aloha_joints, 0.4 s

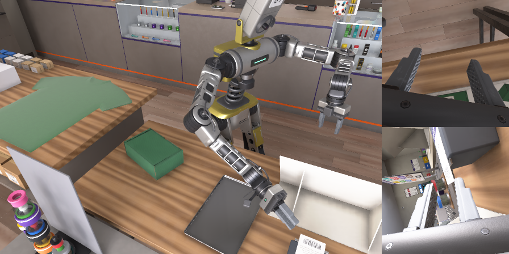R joints 71 55 -112 79 -34 -39 44, 634 -388 96, 97 -11 -24, -24 0 -97, 25. L joints 85 23 -85 92 83 -92 -22, 469 61 181, 6 -1 -100, 100 0 6, 62. Torso joints 439. Base. Camera 892 -955 892, -66 47 -58, 60 80 -4
[1.492, 0.406, -1.478, 1.599, 1.448, -1.607, -0.391, 0.56, 1.244, 0.954, -1.950, 1.375, -0.599, -0.676, 0.760, 0.23, 0.439, 0.000, 0.000, 0.000]

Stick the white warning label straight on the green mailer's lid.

[1.491, 0.406, -1.478, 1.597, 1.448, -1.607, -0.393, 0.56, 1.124, 0.873, -1.833, 1.207, -0.785, -0.640, 1.082, 0.23, 0.439, 0.000, 0.000, 0.000]
